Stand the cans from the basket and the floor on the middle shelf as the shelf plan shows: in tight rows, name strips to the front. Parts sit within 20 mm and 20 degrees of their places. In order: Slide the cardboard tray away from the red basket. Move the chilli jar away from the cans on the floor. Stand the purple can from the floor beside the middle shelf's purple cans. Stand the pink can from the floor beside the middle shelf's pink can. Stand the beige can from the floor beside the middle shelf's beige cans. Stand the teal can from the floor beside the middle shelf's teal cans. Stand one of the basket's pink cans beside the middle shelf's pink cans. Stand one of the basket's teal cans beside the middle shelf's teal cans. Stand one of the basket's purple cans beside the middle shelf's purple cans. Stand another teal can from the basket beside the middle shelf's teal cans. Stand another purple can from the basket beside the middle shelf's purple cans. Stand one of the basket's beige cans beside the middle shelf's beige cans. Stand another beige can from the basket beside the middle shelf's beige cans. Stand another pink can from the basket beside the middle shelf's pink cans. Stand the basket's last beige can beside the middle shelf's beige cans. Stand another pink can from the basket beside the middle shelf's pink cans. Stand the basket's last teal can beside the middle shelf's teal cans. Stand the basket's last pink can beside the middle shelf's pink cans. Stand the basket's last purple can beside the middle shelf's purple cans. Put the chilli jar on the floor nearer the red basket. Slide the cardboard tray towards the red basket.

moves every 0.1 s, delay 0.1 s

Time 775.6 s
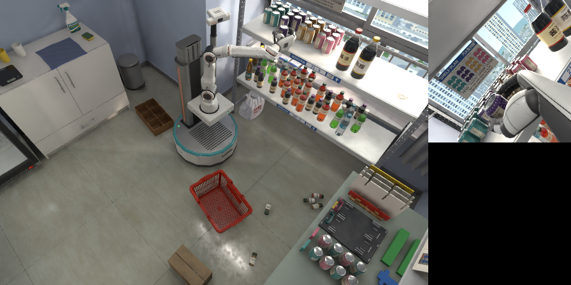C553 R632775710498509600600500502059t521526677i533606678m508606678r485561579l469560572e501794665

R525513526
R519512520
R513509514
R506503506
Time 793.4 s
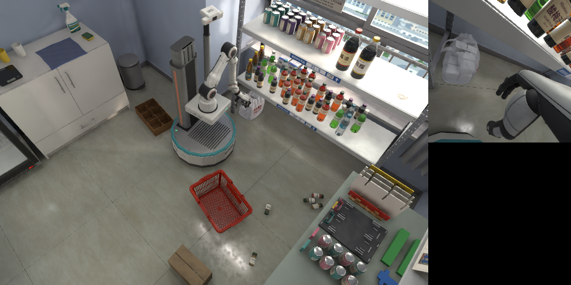C553 R568983727491599485596513526076t521518677i533615678m509615678r486557594l470556584e529814709

B492489571
B492489575
B492488578
B491488580
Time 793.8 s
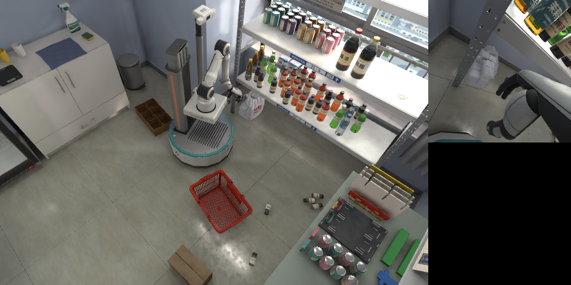C553 R549983743494598484588513547076t521518677i533615678m509615678r486557594l470556584e514814717

B491488581
B491487583
B492487583
B492487583
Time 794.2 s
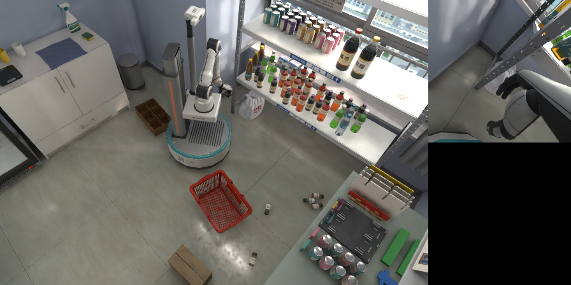C553 R524983756499598483573513567076t521518677i533615678m509615678r486557594l470556584e496814722

B492488579
B491488577
B492489574
B492489571
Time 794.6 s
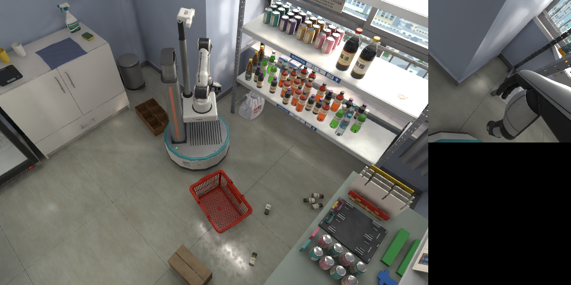C553 R498983762503598483555513583076t521518677i533615678m509615678r486557594l470556584e479814722

B493490568
B493491562
B494492556
B495492550
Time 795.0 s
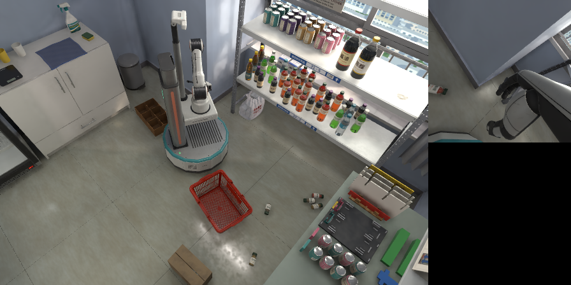C553 R475983762506598484537513592076t521518677i533615678m509615678r486557594l470556584e465814719

B495493544
B496494537
B497496530
B497497523
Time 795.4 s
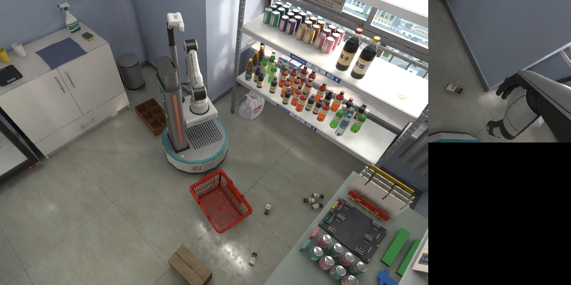C553 R461983759508599485525513596076t521518677i533615678m509615678r486557594l470556584e458814716

B498498515
B499499507
hold
hold
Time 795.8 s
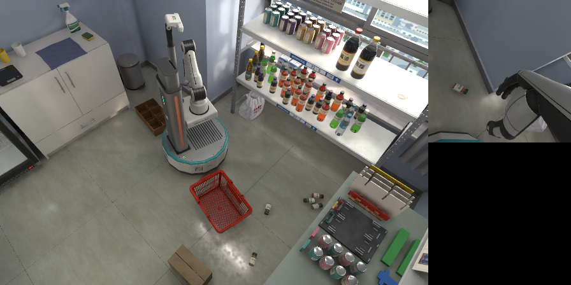C553 R457983758509599485522513597076t521518677i533615678m509615678r486557594l470556584e456814716

R498502503
R496506507
R493509511500499500500
R492511514
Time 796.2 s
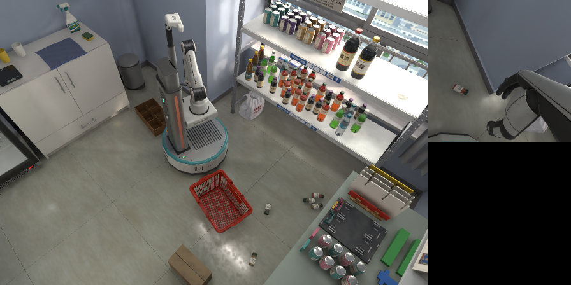C553 R456985760509598485521513597076t521518677i533615678m509615678r486557594l470556584e454817718

R491512515501499500500
R490512515501498500500
R489512515501498500500
R489513514
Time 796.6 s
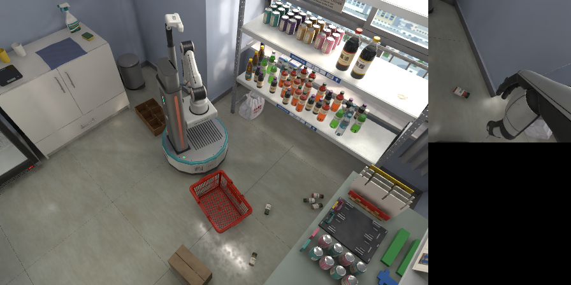C553 R452991767509598485519513597076t521518677i533615678m509615678r486557594l470556584e451823724

R489514513501499501500
R489513513501498501500
R489514514
R489514513502499500500
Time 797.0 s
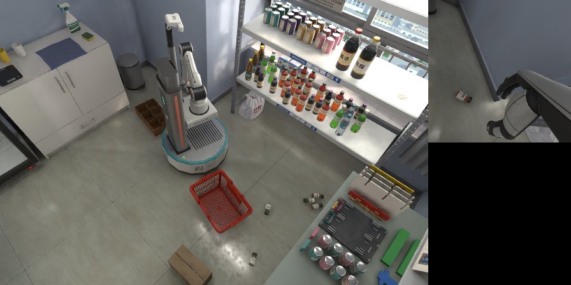C553 R447997774509599486517512598076t521518677i533615678m509615678r486557594l470556584e448830729

R490514512502499501500
R489515512501498501500
R489515511
R490515510501499500500
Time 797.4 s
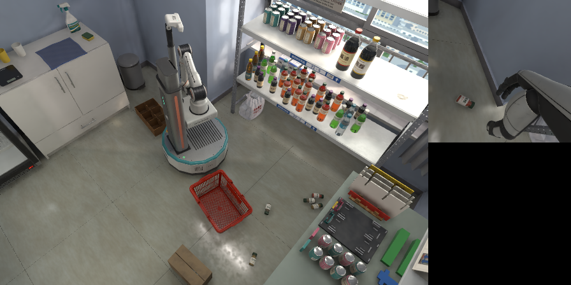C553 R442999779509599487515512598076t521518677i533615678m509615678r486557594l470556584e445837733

R491515510501499500500
R490517509501498501500
R490517508
R491517508501499500500
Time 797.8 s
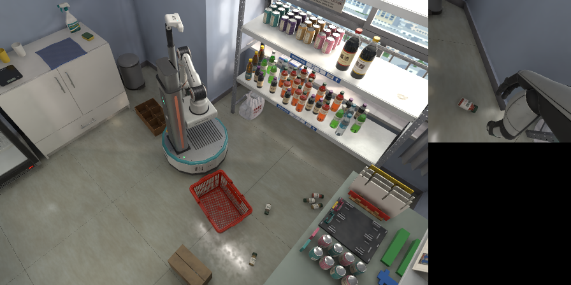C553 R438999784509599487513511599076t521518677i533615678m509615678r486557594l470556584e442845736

R492517508
R493517506501499501500
R494518505
R495518505501499500500
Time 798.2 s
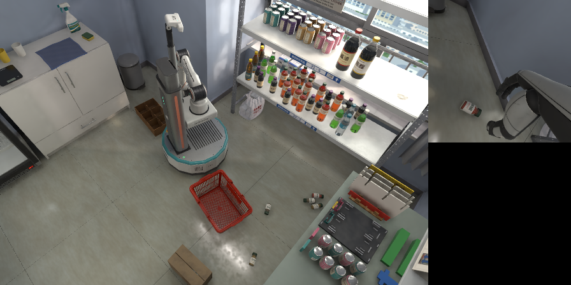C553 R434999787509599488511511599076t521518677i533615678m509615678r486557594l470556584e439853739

R495519504
R496519503
R497520502
R498521502
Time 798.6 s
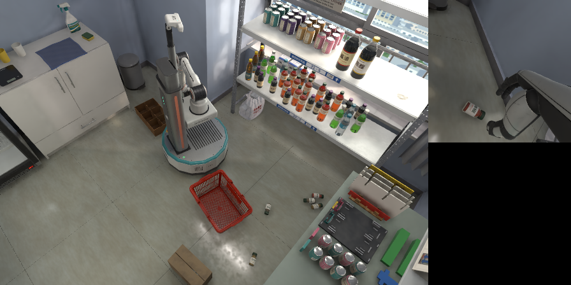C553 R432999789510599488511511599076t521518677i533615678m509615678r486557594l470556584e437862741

R499528501501500501500
R500533500
R501530499
R501521500
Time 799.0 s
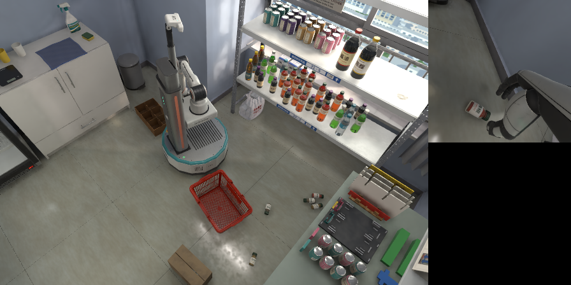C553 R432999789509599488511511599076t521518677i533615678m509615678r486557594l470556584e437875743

R500510500
R500502500
hold
hold
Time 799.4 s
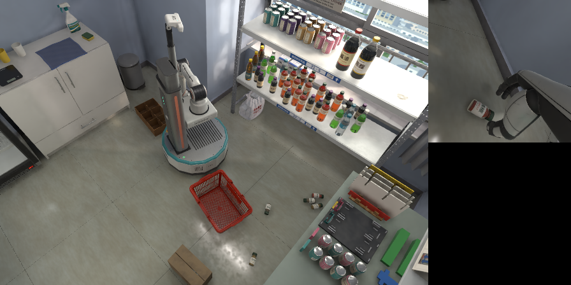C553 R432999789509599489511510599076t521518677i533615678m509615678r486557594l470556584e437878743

R499510500501498500500
R498520500500496500500
R497528500500495500500
R497531501501495500500
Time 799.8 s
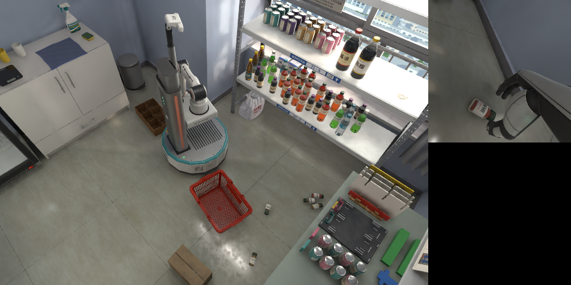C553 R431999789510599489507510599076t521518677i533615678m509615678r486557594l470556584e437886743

R498530499501496500500
R498526500501497501500
R499521501501498501500
R500517500
